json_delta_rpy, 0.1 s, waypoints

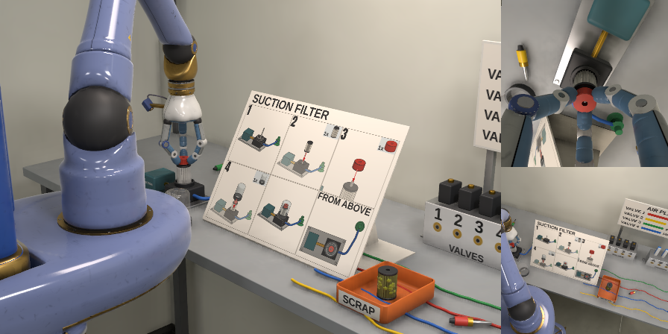R 436 277 927, -1 -1 -100, 99 -11 -1, 19, tips 0 -18 146, 16 9 146, -14 8 146. Base. Camera -554 -1049 1448, 64 71 -31, 74 -67 -1

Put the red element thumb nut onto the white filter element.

{"arm": {"position": {"x": -0.3, "y": 0.7, "z": -1.2}, "rotation": {"roll": -0.1, "pitch": -0.1, "yaw": -40.3}, "grip": 0.03, "thumb": {"thumb_x": 0.0, "thumb_y": 12.7, "thumb_z": -6.1}, "index": {"index_x": -16.1, "index_y": -8.9, "index_z": -8.7}, "middle": {"middle_x": 13.8, "middle_y": -8.4, "middle_z": -8.0}}, "base": {"forward": 0.1, "left": -0.3, "turn_left": 0.0}}
